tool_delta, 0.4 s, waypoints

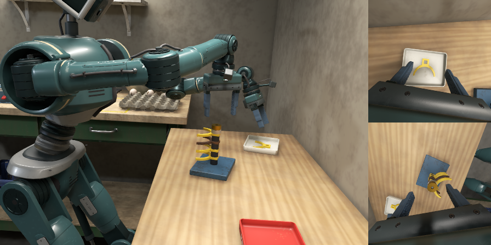R 125 240 1014, 1 100 3, -96 2 -30, 80. L 331 337 1264, 38 89 -24, -43 -6 -90, 80. Base. Camera 441, 1 27 96, 100 -4 0

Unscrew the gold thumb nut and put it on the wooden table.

R494499504499503506500 L513491535512498490500 B500500500
